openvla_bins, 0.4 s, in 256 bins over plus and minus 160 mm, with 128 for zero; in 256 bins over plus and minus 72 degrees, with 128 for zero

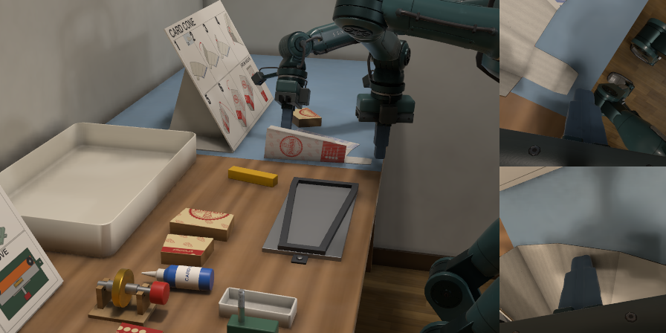R 80 -67 1561, -11 99 -4, 22 6 97, 0. L 273 -30 1444, -4 93 38, 100 2 4, 0. Base. Camera 1317, 1 -93 -37

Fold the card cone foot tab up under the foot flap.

128 128 128 128 128 128 0 132 138 136 127 142 132 0 128 128 128
